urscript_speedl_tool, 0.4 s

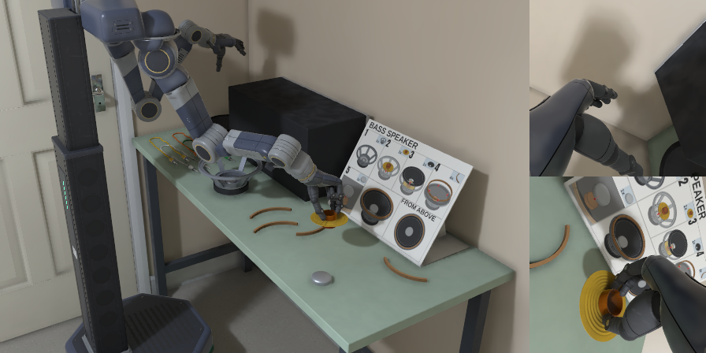R 174 809 1445, 26 93 -27, 72 0 69, 34, tips 16 22 124, 24 72 125, 6 71 125, -10 43 57, -22 42 51. L -130 588 2211, 14 87 48, -77 40 -50, 96, tips 15 12 123, 21 -106 124, 4 -106 125, -13 -107 122, -28 -104 102. Base. Camera 930, 0 44 90, 100 0 0

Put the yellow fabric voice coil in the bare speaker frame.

speedl(in_tool([0.212, 0.030, -0.110, -0.21, 0.00, -0.53]), a=5) # right
rq_move(204) # right
set_thumb([0.000, 0.000, 0.000]) # right
set_index([0.000, 0.000, 0.000]) # right
set_middle([0.000, 0.000, 0.000]) # right
set_ring([0.000, 0.000, 0.000]) # right
set_little([0.000, 0.000, 0.000]) # right
speedl(in_tool([0.000, 0.000, 0.000, 0.00, 0.00, 0.00]), a=5) # left
rq_move(0) # left
set_thumb([0.000, 0.000, 0.000]) # left
set_index([0.000, 0.000, 0.000]) # left
set_middle([0.000, 0.000, 0.000]) # left
set_ring([0.000, 0.000, 0.000]) # left
set_little([0.000, 0.000, 0.000]) # left
set_base([0.000, 0.000, 0.000])
